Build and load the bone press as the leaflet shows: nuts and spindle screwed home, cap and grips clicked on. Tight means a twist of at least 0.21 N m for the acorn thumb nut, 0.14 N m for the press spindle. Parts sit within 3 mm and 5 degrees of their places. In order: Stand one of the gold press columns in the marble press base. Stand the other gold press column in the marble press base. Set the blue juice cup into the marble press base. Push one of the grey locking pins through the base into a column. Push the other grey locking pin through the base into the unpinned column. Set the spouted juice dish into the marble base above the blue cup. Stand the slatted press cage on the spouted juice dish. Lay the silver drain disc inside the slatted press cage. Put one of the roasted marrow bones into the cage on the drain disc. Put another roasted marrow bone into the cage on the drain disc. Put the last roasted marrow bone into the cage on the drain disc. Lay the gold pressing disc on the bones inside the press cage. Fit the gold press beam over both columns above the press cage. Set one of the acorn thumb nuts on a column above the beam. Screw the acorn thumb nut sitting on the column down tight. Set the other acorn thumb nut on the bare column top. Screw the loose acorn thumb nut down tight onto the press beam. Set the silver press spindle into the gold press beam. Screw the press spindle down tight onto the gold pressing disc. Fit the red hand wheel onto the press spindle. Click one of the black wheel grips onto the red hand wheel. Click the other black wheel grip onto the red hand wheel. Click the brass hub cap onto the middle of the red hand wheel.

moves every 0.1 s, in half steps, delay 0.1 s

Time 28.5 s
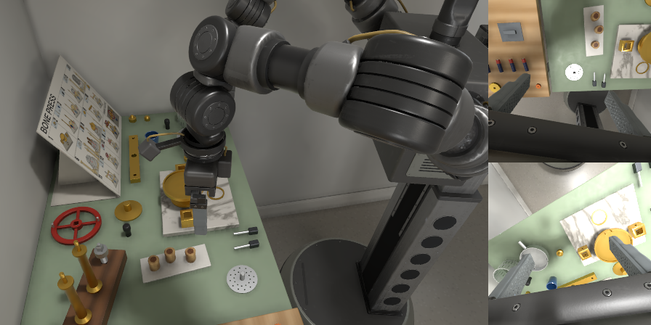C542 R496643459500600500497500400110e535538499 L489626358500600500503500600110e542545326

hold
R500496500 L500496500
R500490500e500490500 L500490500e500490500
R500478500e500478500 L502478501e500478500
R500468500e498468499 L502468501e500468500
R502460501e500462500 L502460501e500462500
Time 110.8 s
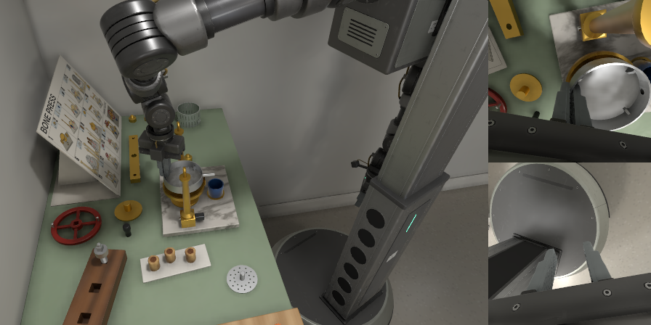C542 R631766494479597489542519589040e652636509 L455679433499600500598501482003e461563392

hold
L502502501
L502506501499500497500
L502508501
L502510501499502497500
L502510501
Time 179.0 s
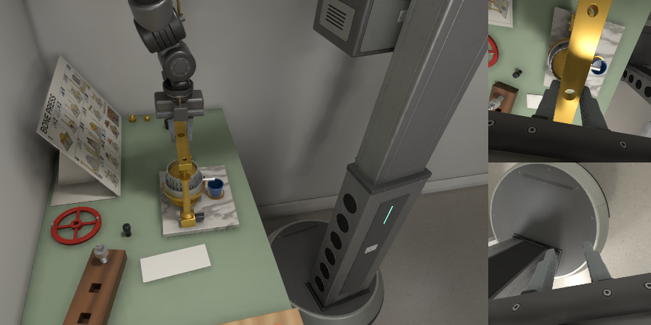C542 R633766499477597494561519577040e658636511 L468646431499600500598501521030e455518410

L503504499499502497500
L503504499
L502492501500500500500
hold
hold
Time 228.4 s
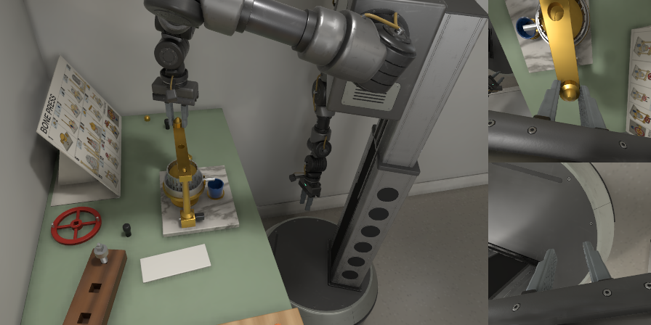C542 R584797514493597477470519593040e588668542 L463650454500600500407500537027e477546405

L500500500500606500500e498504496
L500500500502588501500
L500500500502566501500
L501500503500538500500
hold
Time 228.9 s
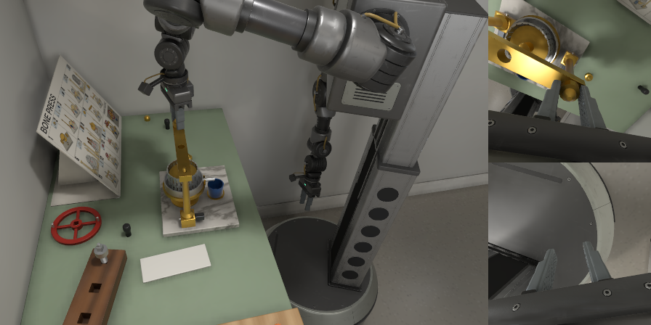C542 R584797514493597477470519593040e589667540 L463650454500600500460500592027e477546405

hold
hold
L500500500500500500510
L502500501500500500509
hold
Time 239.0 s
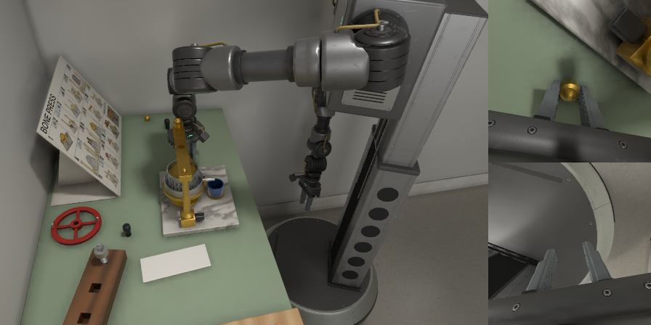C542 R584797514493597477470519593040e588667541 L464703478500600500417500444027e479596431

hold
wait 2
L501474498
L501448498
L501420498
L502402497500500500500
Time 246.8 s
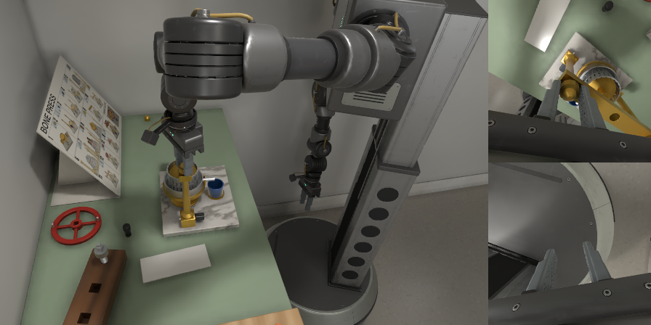C542 R584797514493597477469519593040e588667541 L473650408500600500441500581034e490553357

L500500500500494500500
L501500498500474500500
L501500498500450500500
L500500500500422500500e500500500
L499498502500402500500
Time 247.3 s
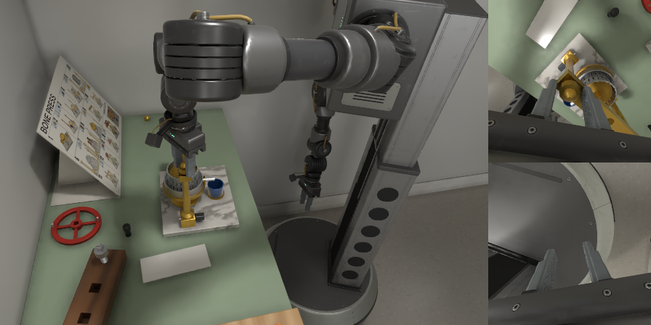C542 R584797514493597477470519593040e588667541 L473650408500600500422500563036e490554357

L499498502500394500500
L500500500500394500500
L501500498501392503500e501502498
L500500500499394502500
L502500501500392500500
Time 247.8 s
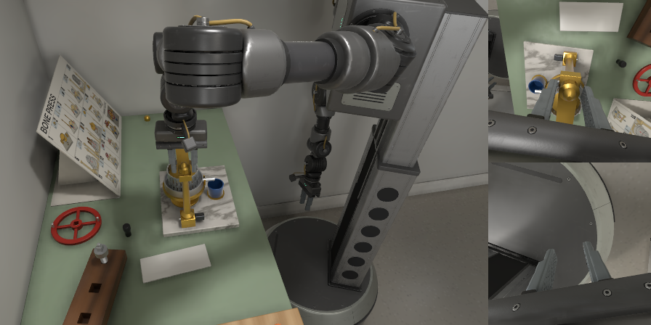C542 R584797514493597477469519593040e588667540 L473650408499600500405499470036e490555356

L502500501500392500500
L500500500500394500500e502502494
L500500500502394501500
L500500500502392501500
L500500500500392500500e500502500
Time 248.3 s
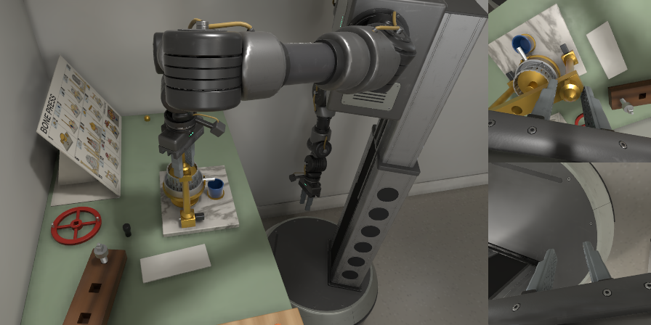C542 R584797514493597477470519593040e588667540 L473650408500600500464500407036e490556355

L500500500500392500500
L499500502500392500500
L500500500500392500500
L501500498500392500500e499500502
L501500498500392500500
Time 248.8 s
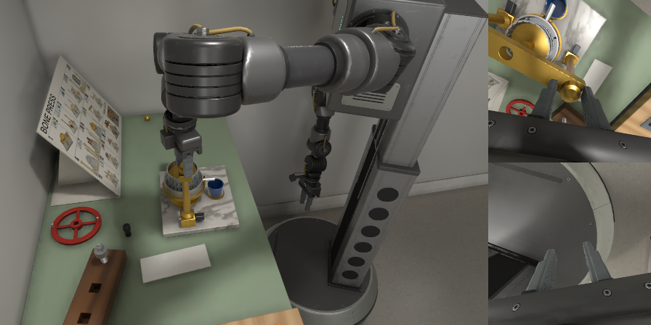C542 R584797514493597477470519593040e588668542 L473650408500600500559500419036e490558355

L502498501500394500500
L501500503500394500500
L499500502502394501500e501504498
L500500500502394501500
L501500498501392498500e501486503
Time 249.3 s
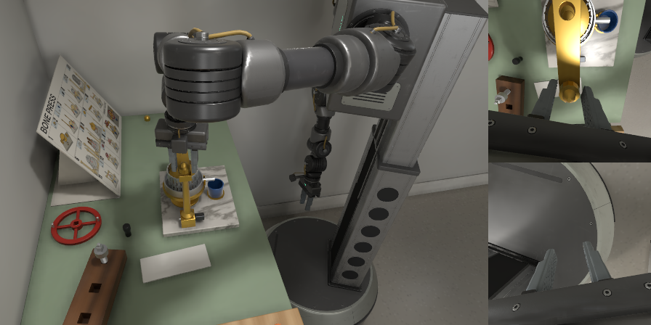C542 R584797514493597477470519593040e588668541 L473650408499600500599501516036e490559354

L501500498501392498500
L499498502500394500500e498490506
L500500500500412500500
L500500500500434500500
L500500500500464500500
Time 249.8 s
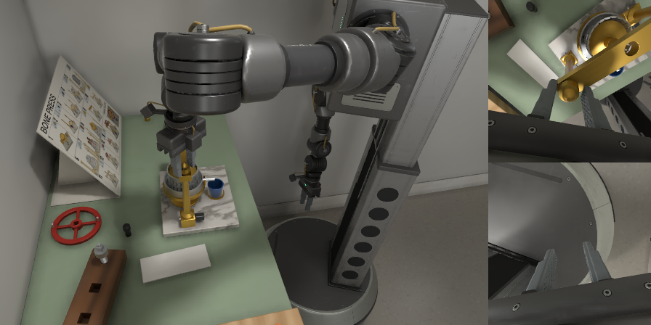C542 R584797514493597477470519593040e588668541 L473650408500600500549500587036e490557355

L500500500
hold
L502500501500500500464
hold
hold
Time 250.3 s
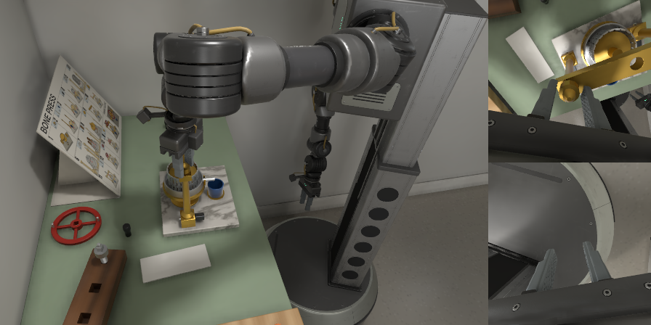C542 R584797514493597477470519593040e588668541 L473650408500600500539500592033e490558355

hold
L500500500500506500500
L500500500500526500500
L500500500500550500500
L500500500500576500500e500494500
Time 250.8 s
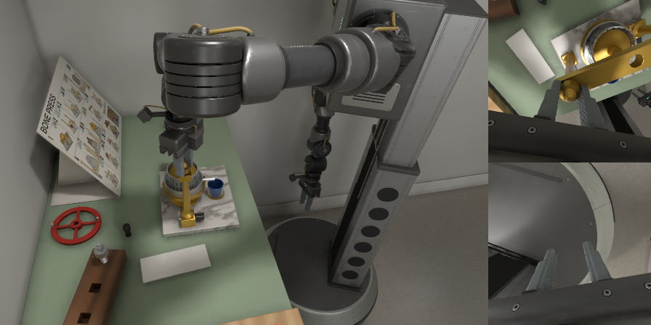C542 R584797514493597477470519593040e588668541 L473650408500600500551500586027e490558355

L500500500500596500500
L500500500500606500500
L500500500500608500500e501492503
L500500500500608500500
L500500500500608500500
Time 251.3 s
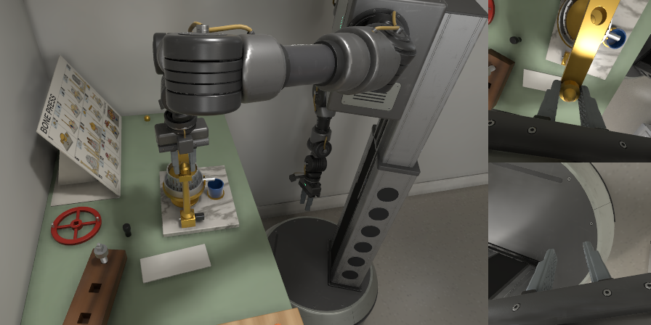C542 R584797514493597477470519593040e588667541 L473650408500600500599500513027e490556355

L500500500499608502500
L500500500499608502500e498490506
L499500502500608500500
L499500502500606500500
L502500501500608500500
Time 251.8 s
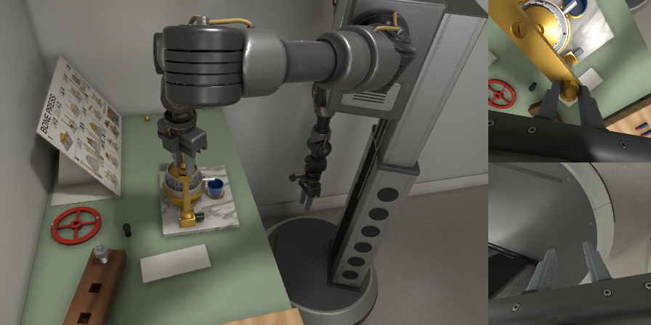C542 R584797514493597477469519593040e588667541 L473650408500600500564500423027e490555356

L502500501500608500500e500490504
L500500500500608500500
L500500500500606500500
L500500500500606500500
L500500500500608500500e500492504
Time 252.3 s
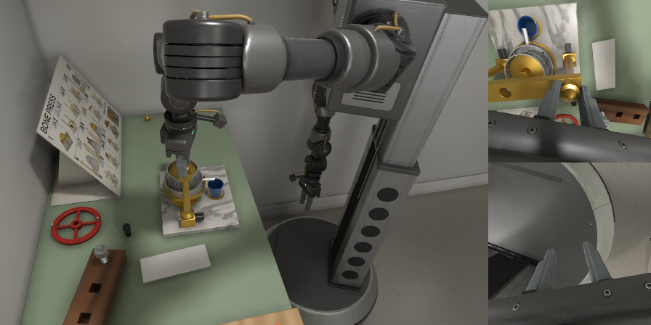C542 R584797514493597477470519593040e588667541 L473650408500600500471500404027e490553357

L502500501500606500500
L502500501500606500500
L499500502500608500500
L499500502500610500500
L500500500500608500500e500508496
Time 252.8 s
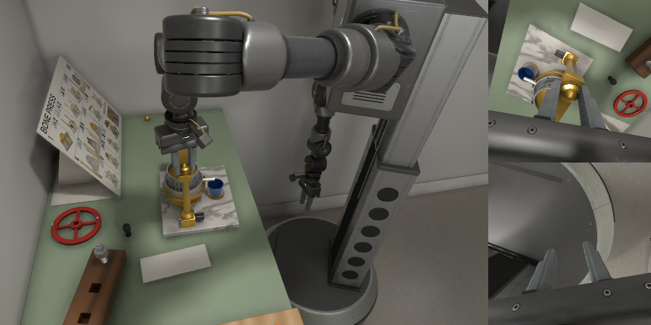C542 R584797514493597477470519593040e588667541 L473650408500600500407500463027e490552357

L500500500500606500500
L500500500500608500500
L502500501500606500500
L502500501500590500500
L499500502500566500500
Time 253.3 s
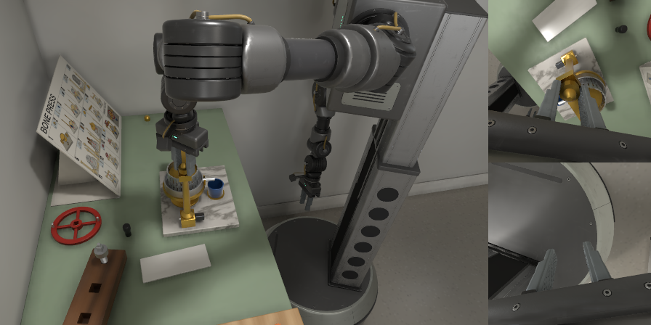C542 R584797514493597477470519593040e588667541 L473650408500600500423500564027e490553357

L499500502500536500500
hold
hold
hold
L500500500500500500510
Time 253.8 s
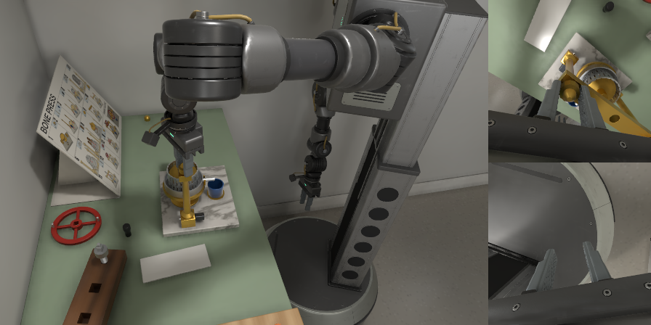C542 R584797514493597477469519593040e588667541 L473650408500600500440500580027e490553357

L500500500500500500509
hold
hold
L502500501500486500500e500492504
L502500501500464500500
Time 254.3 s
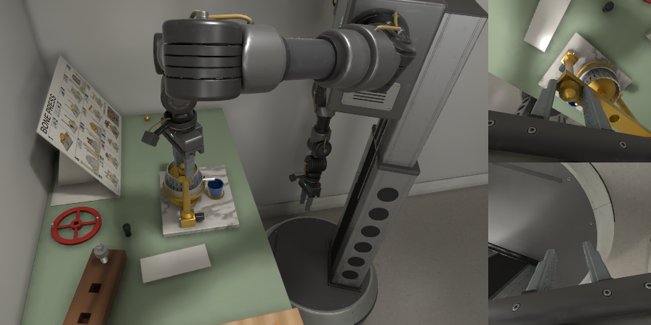C542 R584797514493597477470519593040e588667541 L473651408500600500437500578037e490553357

L500498500500436500500
L500500500500412500500
L500500500502398501500
L500500500502394501500e501504498
L500500500500392500500
